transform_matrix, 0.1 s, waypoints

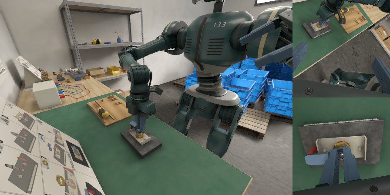R 475 -12 68, 1 -3 -100, -12 99 -3, 9. L 284 230 350, 34 -77 -55, -75 -57 34, 110. Base. Camera 716 337 388, -56 -72 -42, -78 63 -3
right matrix: -0.992 -0.123 0.010 0.475 -0.124 0.992 -0.025 -0.012 -0.007 -0.026 -1.000 0.068; gripper: 0.009
left matrix: 0.573 -0.747 0.338 0.284 -0.294 -0.573 -0.765 0.230 0.765 0.339 -0.548 0.350; gripper: 0.110
base: 0.000 0.000 0.000

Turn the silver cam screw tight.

right matrix: -0.928 0.373 0.004 0.476 0.372 0.928 -0.024 -0.007 -0.013 -0.021 -1.000 0.068; gripper: 0.000
left matrix: 0.573 -0.747 0.338 0.284 -0.294 -0.573 -0.765 0.230 0.765 0.338 -0.548 0.350
